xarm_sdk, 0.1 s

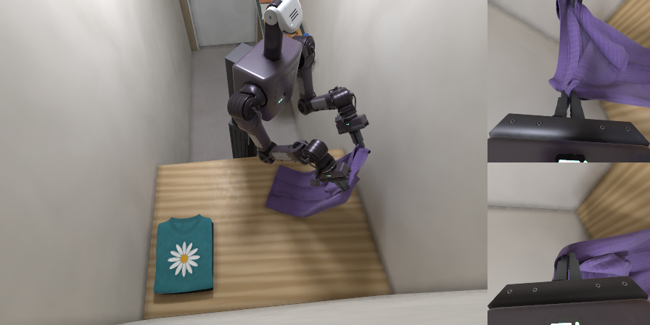R 566 -238 1215, 76 6 -65, -64 -13 -76, 2. L 525 -22 1213, 75 -31 -58, -64 -14 -75, 5. Base. Camera 504 -746 2075, -32 38 -87, 80 61 -3
right.set_servo_cartesian([566.4, -237.8, 1215.5, -130.5, -3.6, -82.8])
right.set_gripper_position(19)
left.set_servo_cartesian([525.2, -21.9, 1212.9, -127.8, -17.7, -99.5])
left.set_gripper_position(42)
base.move(0.0, 0.0, 0.0)

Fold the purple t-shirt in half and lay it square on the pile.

right.set_servo_cartesian([563.6, -239.3, 1254.8, -126.4, -3.3, -84.5])
right.set_gripper_position(3)
left.set_servo_cartesian([527.7, -22.2, 1252.8, -123.8, -16.2, -102.2])
left.set_gripper_position(35)
